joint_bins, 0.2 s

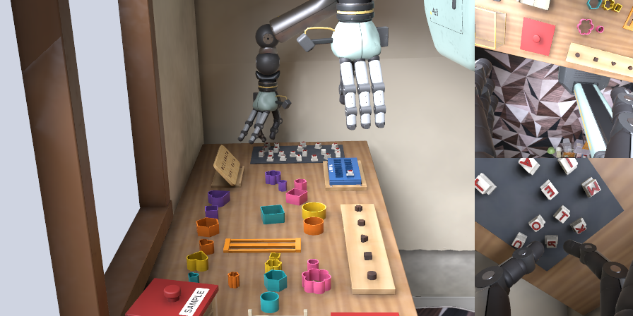R joints 59 69 -86 64 -61 3 44, 461 -602 61, 4 3 -100, 76 65 5, 21, tips 0 -21 145, 23 99 132, 0 18 147, -23 99 132. L joints -14 135 16 125 -60 32 -124, 417 356 409, 0 0 -100, 0 -100 0, 126, tips 0 76 145, 23 -74 147, 0 -74 147, -23 -74 147. Torso joints 801. Base. Camera 688 1465 726, -6 -94 -33, -100 8 -5

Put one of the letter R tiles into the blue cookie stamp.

125 118 128 106 130 133 132 43 128 128 128 128 128 128 128 128 128 128 128 128 128 128 128 128 128 128 128 255 128 128 128 128 128 128 128 128 128 128 128 128 128 128 128 128
